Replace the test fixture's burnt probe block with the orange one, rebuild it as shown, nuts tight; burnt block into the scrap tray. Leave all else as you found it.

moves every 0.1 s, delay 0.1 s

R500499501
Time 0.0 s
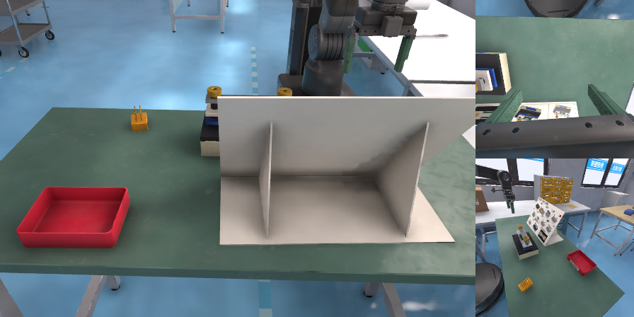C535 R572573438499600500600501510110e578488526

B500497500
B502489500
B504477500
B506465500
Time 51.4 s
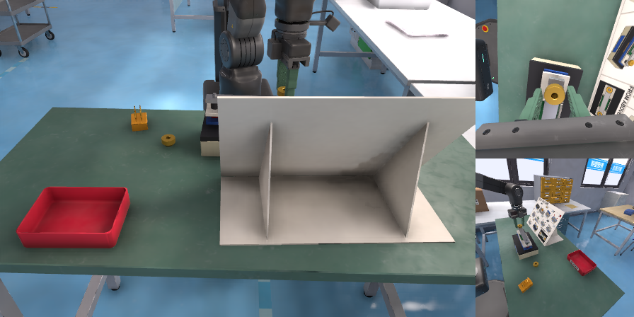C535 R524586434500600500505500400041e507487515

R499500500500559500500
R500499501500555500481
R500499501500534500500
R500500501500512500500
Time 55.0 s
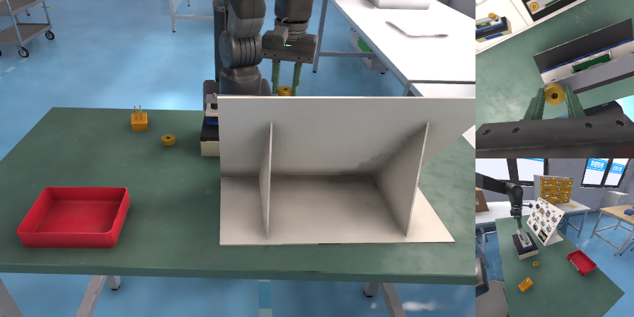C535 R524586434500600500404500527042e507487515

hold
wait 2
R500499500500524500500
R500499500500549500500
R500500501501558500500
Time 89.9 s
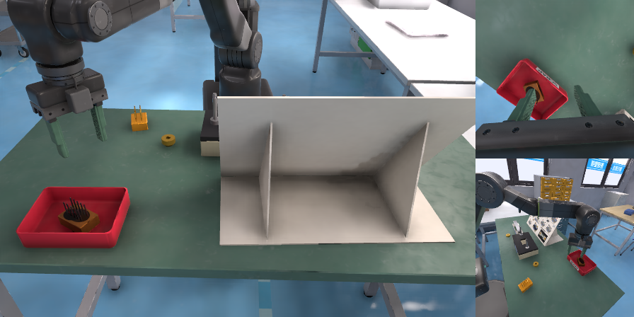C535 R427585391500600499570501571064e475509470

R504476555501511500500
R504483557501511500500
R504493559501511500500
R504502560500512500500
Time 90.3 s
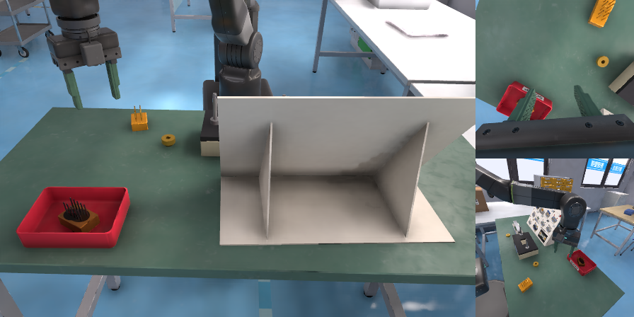C535 R429578415500600500581501558064e480496490

R505512557500513500500
R504521554501513499500
R504531550501514499500
R503536546501514500500
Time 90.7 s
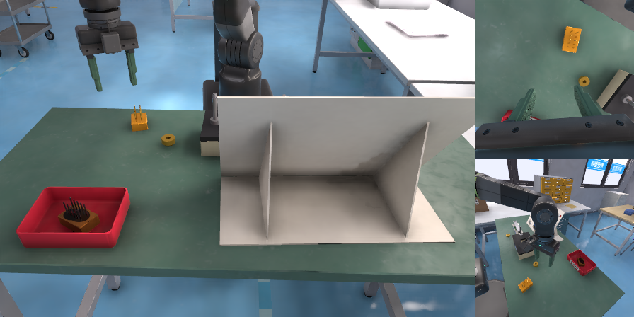C535 R430587438501600499591500541064e484490504

R503536540500513501500
R503533534500511500500
R502523525500508500500
R501514515501505500500
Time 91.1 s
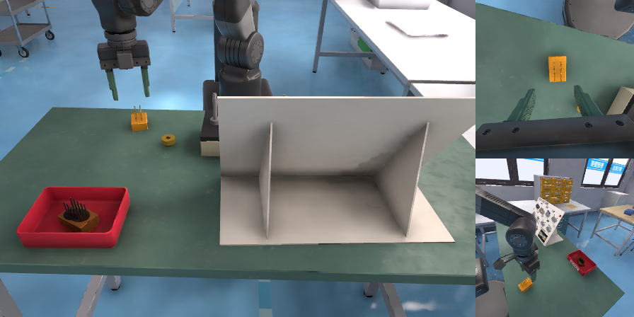C535 R431600452501600499596500527064e484489508

R501506507
hold
hold
hold
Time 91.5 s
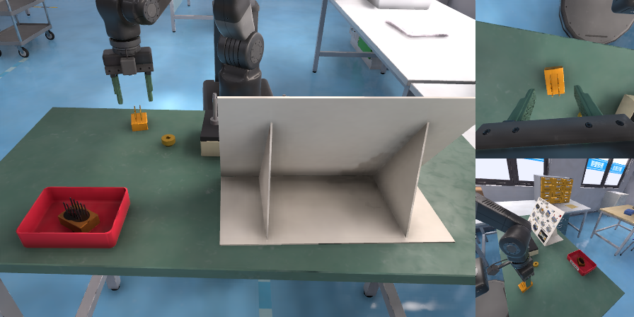C535 R431603455500600500597500524064e484489508

hold
hold
R500500500
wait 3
R501507500
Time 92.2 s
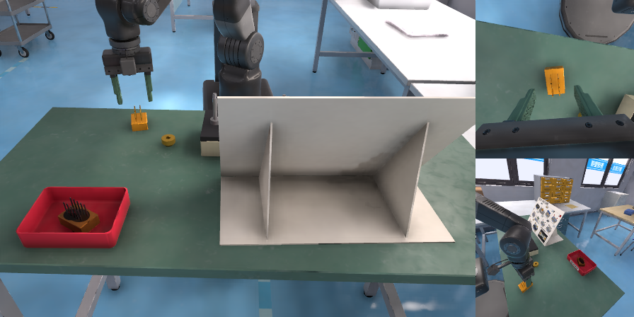C535 R431603454500600500597500524064e483489508

R502515500
R502522500
R501526500
R501524500500499500500
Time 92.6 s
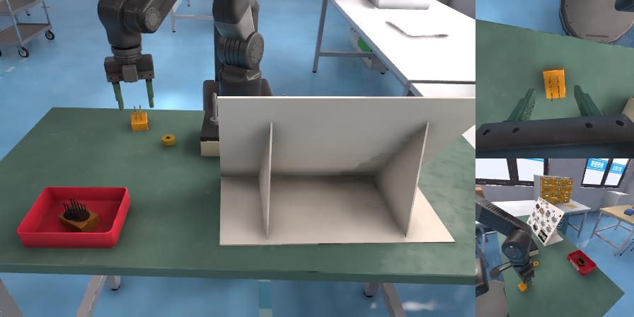C535 R432610454500600500597500524064e481491503

R501517500
R501509501
hold
hold
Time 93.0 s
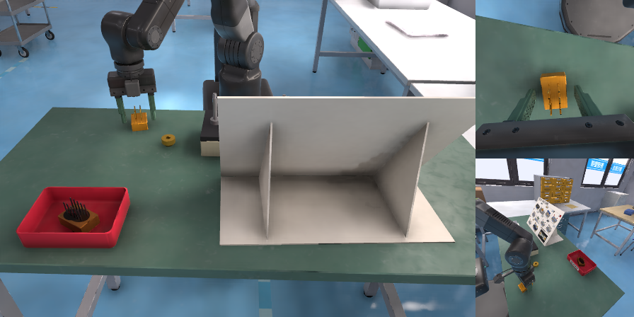C535 R432617454501600500597499525064e479492500

R501499500499500501461
hold
R501499501500500500500
hold
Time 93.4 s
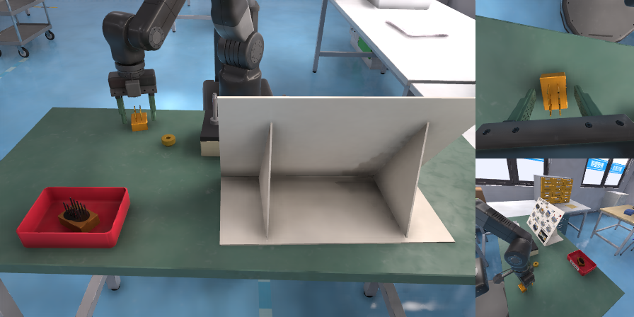C535 R432617454500600500597500525060e479492500

R500499500
hold
hold
hold
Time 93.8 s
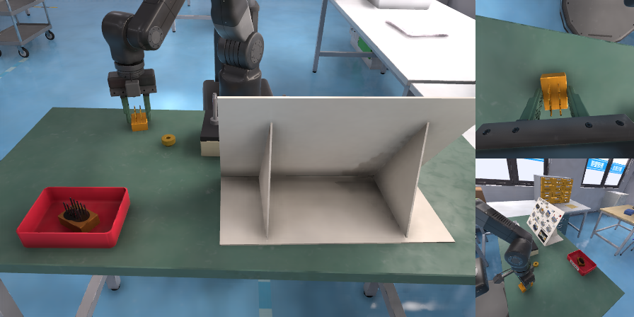C535 R432617454500600500597500525039e479492500

R502493501500498500500
R504485500500495500500
R514475498499490501500
R526467495499484501500
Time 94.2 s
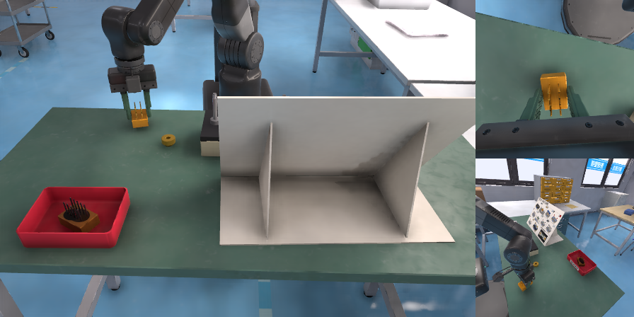C535 R434611454500600499595500532039e482490504

R537462493499481501500
R543462492499480501500
R546462492499480501500
R546461491499479500500
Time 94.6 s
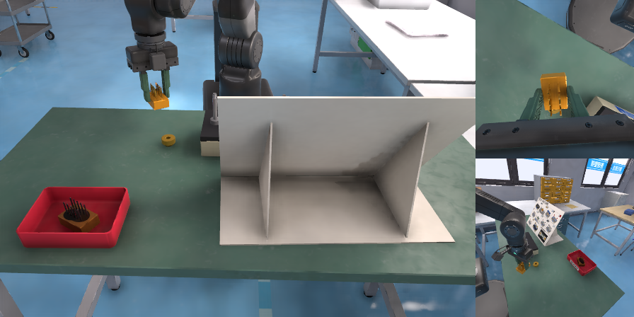C535 R451595450498600498581503558039e494486518

R546462490499479500500
R548465490499479501500
R551471489500479501500
R554478488500479501500
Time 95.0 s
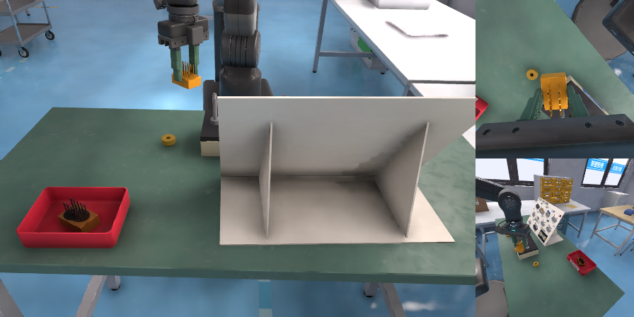C535 R472580446497600496559505580039e499485529

R556490485499478501500
R556502484499477501500
R548519484500477501500
R539533485500478501500
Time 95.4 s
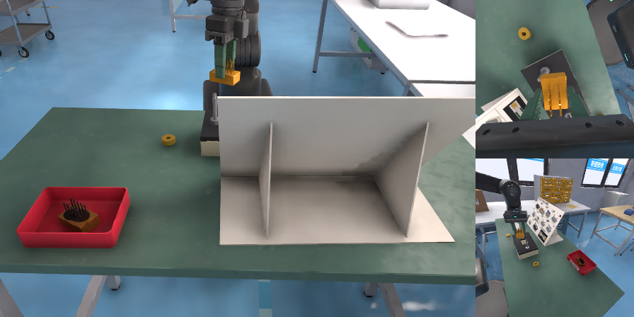C535 R496582438495600495525506596039e501485527

R527542487500480501500
R518542490499483501500
R510533493499488501500
R506520497499492500500
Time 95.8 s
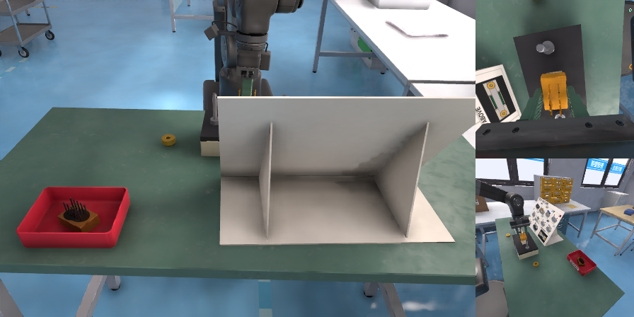C535 R503598434495600493503507600039e504487515

R502509499
R500503500500499500500
hold
hold
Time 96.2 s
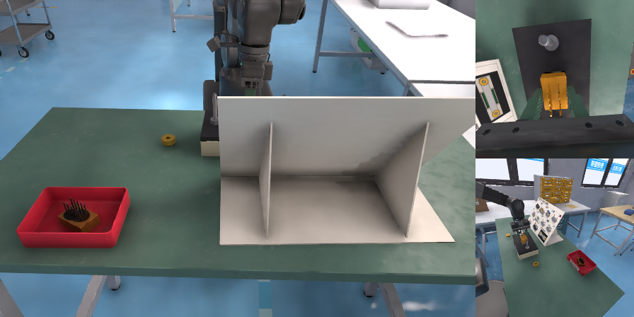C535 R504599434495600493501507600039e504487513

hold
hold
hold
R499500501
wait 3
R500502500
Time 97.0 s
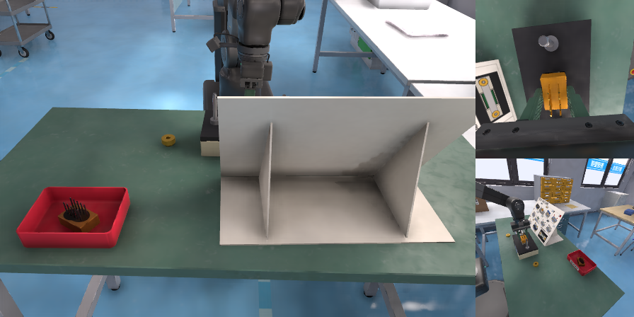C535 R503600434495600493501507600039e504487513

R500505500
R500506501
R500504501
R501502501
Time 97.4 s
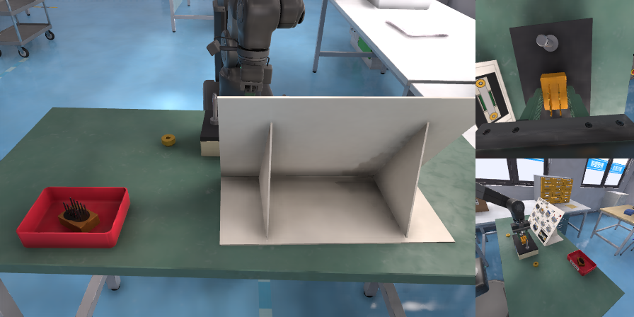C535 R503602434495600493501507600039e505487512

R502501502
R501503502502500498500
R500506500504500497500
R499508500505500497500
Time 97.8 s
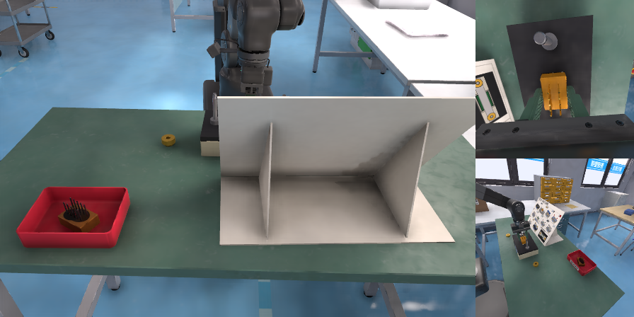C535 R504603434497600496501504600039e505488510

R499506500504500497500
R499503500
R500501500501500500500
hold
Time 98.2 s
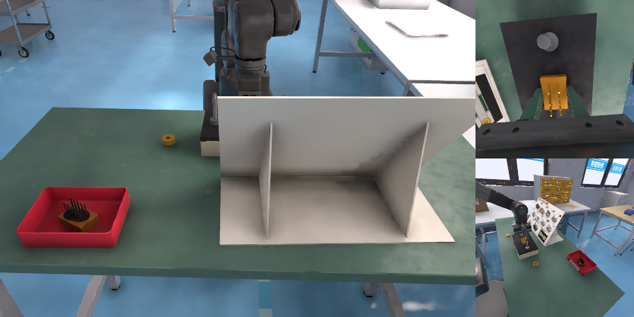C535 R504605434500600500501500600039e505489506

hold
R500500501500500500513
hold
hold
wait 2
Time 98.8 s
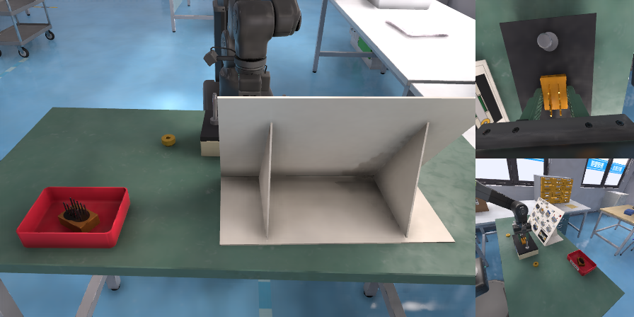C535 R504605434500600500501500600052e505489506

hold
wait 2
R500493500
R502484500500500500522
R511474501
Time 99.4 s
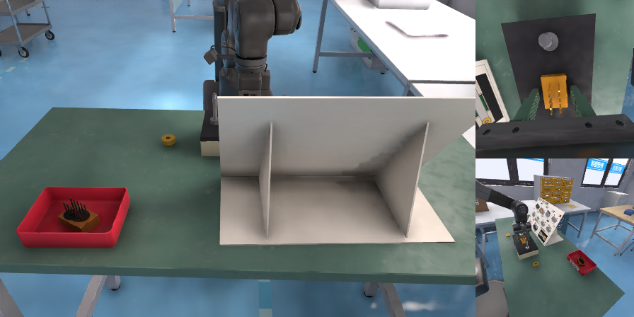C535 R504601434500600500501500600052e505488508

R523468501
R535463500
R543463500
R549466500
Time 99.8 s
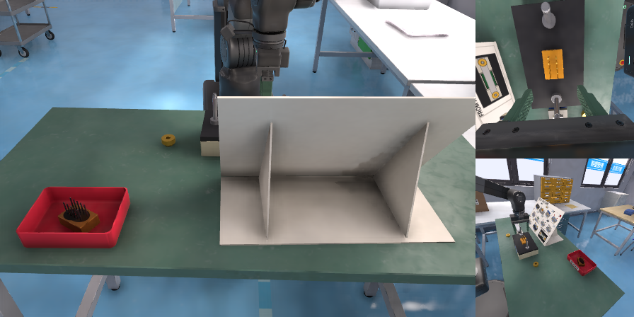C535 R520585434499600500501500600074e506487516

R553473500
R556489500
R556507500
R552524499
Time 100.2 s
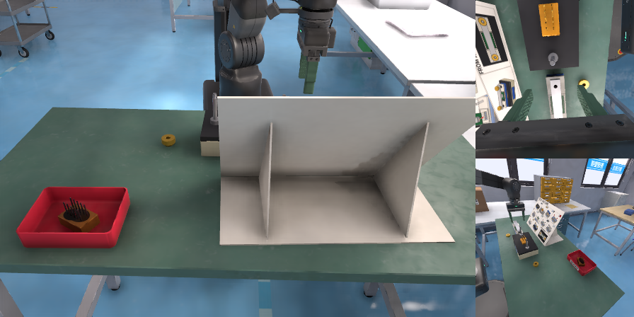C535 R541582433499600500501500600074e512487514

R547535499
R541538500
R535535500
R525526500
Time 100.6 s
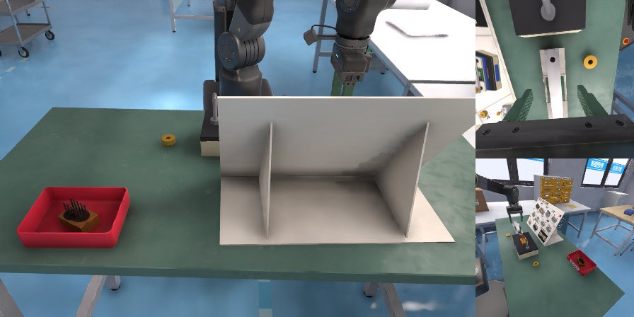C535 R559597433499600500501500600074e523492504

R515516500
R506507501
R501502501
hold
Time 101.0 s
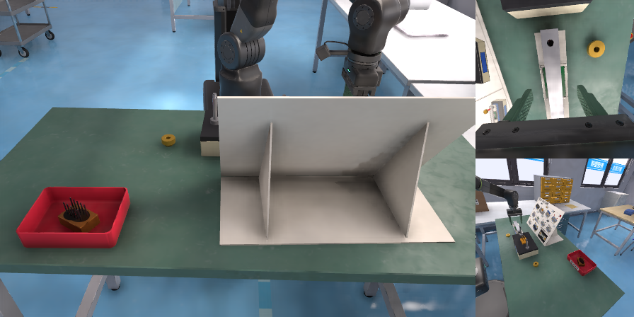C535 R564601433500600500501500600074e526493502

hold
hold
hold
R499499500
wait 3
R499505501
R499513501
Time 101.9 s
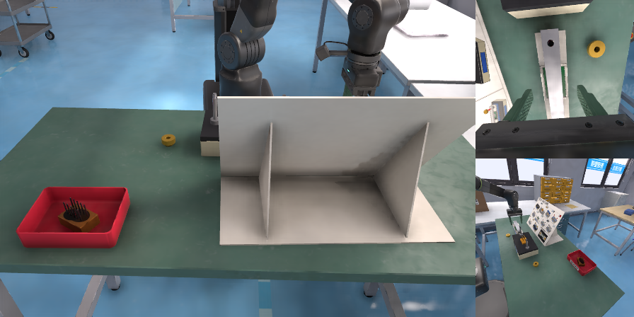C535 R564602433500600500501500600074e526493502

R499522501
R499528500
R499528500
R499525501
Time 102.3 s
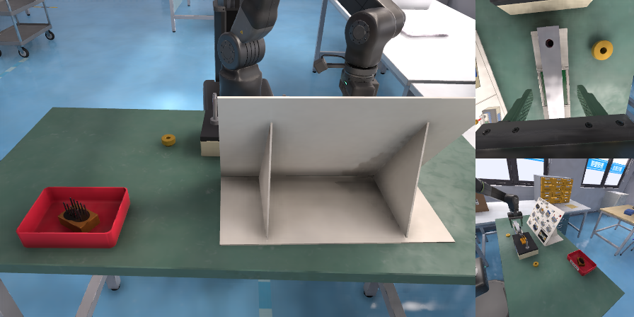C535 R564611433500600500501500600074e530496497

R499520501
R500515501
R500507500
R499502501
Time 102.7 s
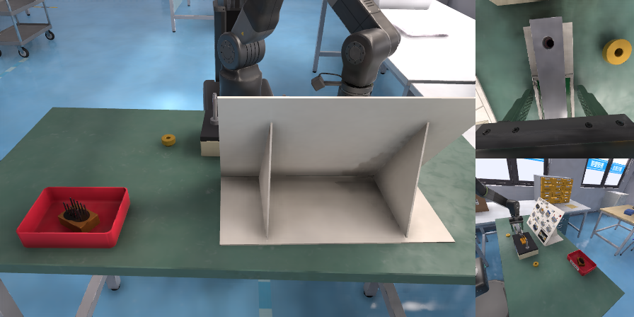C535 R564620433500600500501500600074e533498494

hold
R499499501500500500466
hold
hold
hold
